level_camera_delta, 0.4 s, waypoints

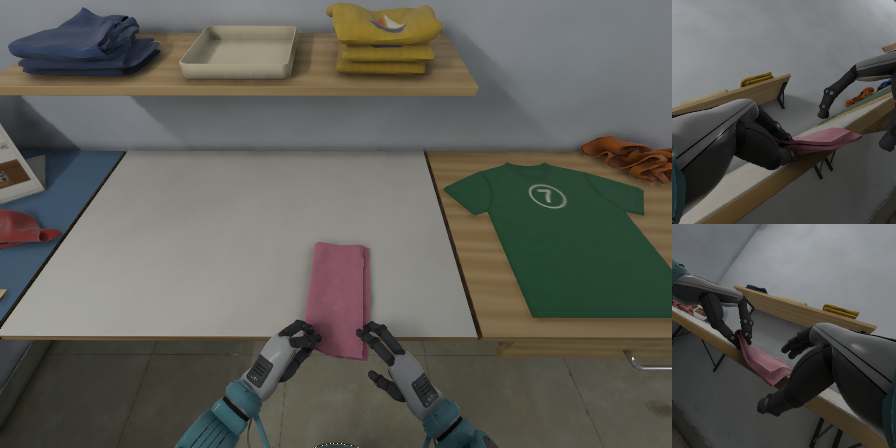R 62 601 189, -58 58 58, -21 -79 58, 80, tips 15 -1 124, 21 94 126, 4 94 125. L -43 586 213, 57 58 58, -21 79 -58, 0, tips 15 -35 125, 22 -49 125, 2 -50 126. Base. Head 0 50. Camera 607, 0 76 65, 100 0 0

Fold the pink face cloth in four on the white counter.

R480503524500500500499t500500500i500500500m500500500 L500500500t503470488i496519491m503510494 B500500500 E500499
